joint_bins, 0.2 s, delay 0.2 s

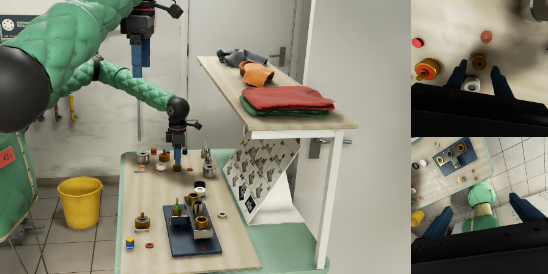R joints 127 40 -83 113 129 -105 80, 538 -96 1376, 0 0 -100, 0 -100 0, 110. L joints 112 82 -121 124 87 -81 52, 577 479 896, 0 0 -100, 18 -98 0, 47. Torso joints 618. Camera 712 -1147 1593, -2 94 -35, 100 3 3

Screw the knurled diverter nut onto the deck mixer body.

128 128 128 128 128 128 128 255 124 127 127 127 125 132 128 109 128
